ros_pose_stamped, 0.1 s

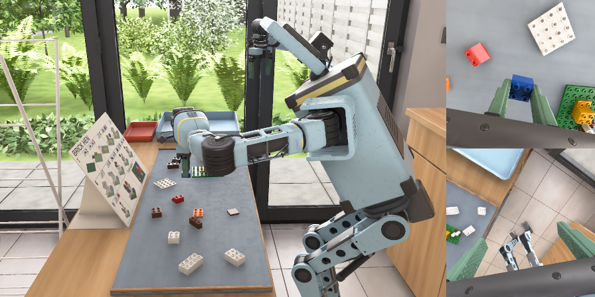R 459 -320 1111, 0 0 -100, -38 -93 0, 110. L 548 260 845, 0 0 -100, 33 -95 0, 31. Base. Camera -80 1413 1446, 36 -86 -36, -92 -39 0
right_pose: {position: {x: 0.4588, y: -0.3201, z: 1.1107}, orientation: {x: 0.981, y: -0.192, z: -0.002, w: 0.000}}
right_gripper: {position: 0.1100}
left_pose: {position: {x: 0.5480, y: 0.2599, z: 0.8448}, orientation: {x: -0.986, y: -0.165, z: 0.002, w: 0.000}}
left_gripper: {position: 0.0306}
base: {forward: 0.0000, left: 0.0000, turn_left: 0.000}

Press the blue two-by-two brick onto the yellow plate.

right_pose: {position: {x: 0.4586, y: -0.3200, z: 1.1103}, orientation: {x: 0.981, y: -0.192, z: -0.002, w: 0.000}}
left_pose: {position: {x: 0.5584, y: 0.2078, z: 0.8372}, orientation: {x: -0.981, y: -0.194, z: 0.000, w: -0.003}}
left_gripper: {position: 0.0215}
base: {forward: -0.0001, left: -0.0002, turn_left: 0.000}
